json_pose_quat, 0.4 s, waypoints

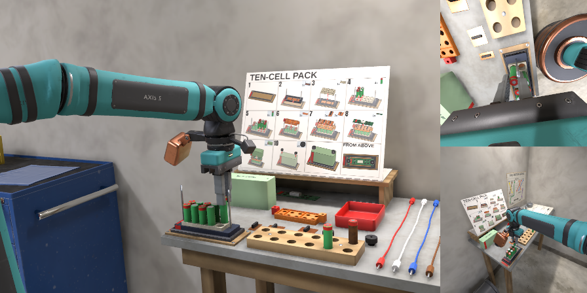R 515 150 92, -1 0 -100, -80 -61 0, 17. Base. Camera 140 -806 412, 36 91 -19, 92 -38 -7
{"arm": {"position": [0.515, 0.150, 0.092], "rotation": [0.000, 0.896, -0.444, -0.003], "gripper": 0.017}, "base": [0.000, 0.000, 0.000]}

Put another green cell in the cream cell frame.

{"arm": {"position": [0.515, 0.150, 0.071], "rotation": [0.001, 0.895, -0.445, 0.000], "gripper": 0.010}}
